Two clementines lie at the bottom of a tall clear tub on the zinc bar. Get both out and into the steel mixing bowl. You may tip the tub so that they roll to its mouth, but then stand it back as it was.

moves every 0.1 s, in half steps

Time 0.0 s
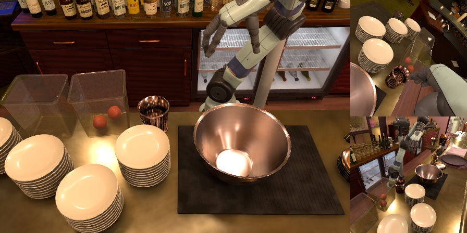C547 R534590389500600500400500494096t515488623i521606624m504606625r487607622l472604602e588605456

hold
Re506504494
Re514510483
Rt500501500i500499500m500499500r500499500l500499500e520516472
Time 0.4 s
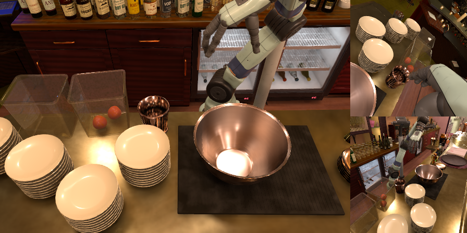C547 R534590389500600500400500494096t515488623i521606624m504606625r487607622l472604602e589606455

R494502500500498500500t500512501i500488501m500488500r500488500l500491505e521516473
R483504500500494500500t500511501i500487501l500492504e514512483
R462508501499484501500t500514501i500487501m500488500r500489500e511508494
R436512504497472503500t500513500i500488500m500488500r500489500l501490504e510504501
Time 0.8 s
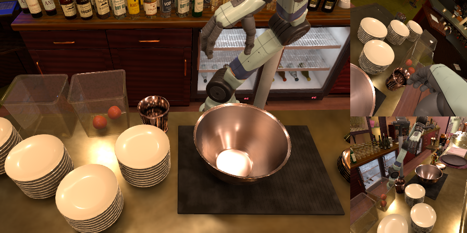C547 R530591389500600500401500489075t515502624i521591626m504593625r488594622l472594608e591608452

R417516507496464504500t500513500i500489500m500488500r500488500l500487502e508504503
R404518509496456504500t500512500i500490500m500488500r500488500l500487501e503500503
R398520511494454506500t500511500i500489500m500488500r500488500l500490500e494498500
R397520513493452504500t500510500i500490500m500488500r500488500l500492499e486492506
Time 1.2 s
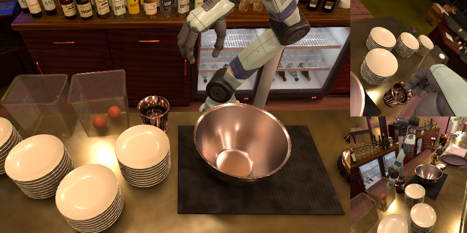C547 R515594390498600497406497465045t515517624i521576626m504577625r488578622l473579609e592608452

R400522516493452504500t500503500i500497500m500499500r500493500l500496500e476486510
R401522517494452506500t501518497i500490498m500495499r500496500l500497500e466480514
R404522517494452506500t500503499i500496499m500498499e459478518
R405522519494452506500t501515497i500489498m500492499l500499500e448472530
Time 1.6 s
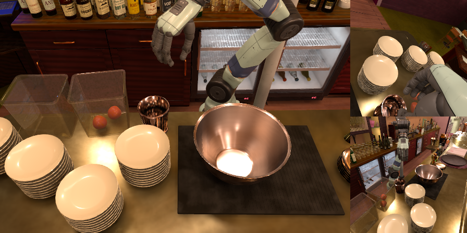C547 R498597392497600493420494440027t515528623i521568624m504572625r488572622l473574609e587605454

R410522520494452506500t499494501i500503501m500499500e438468543
R412522520494452506500e428466552
R414522521493452504500m500502501e419468555
R417522524494452503500t500496501
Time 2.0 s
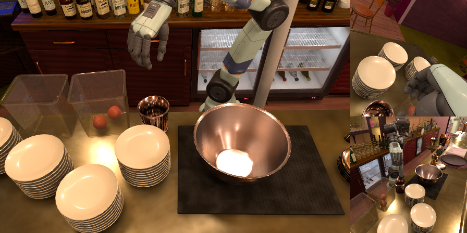C547 R484601396497599489440490421033t514523624i521571625m504571625r488572622l473574609e575600462

R419522524494452503500
R422522524494452506500
R425522527494452506500
R427522528494452506500
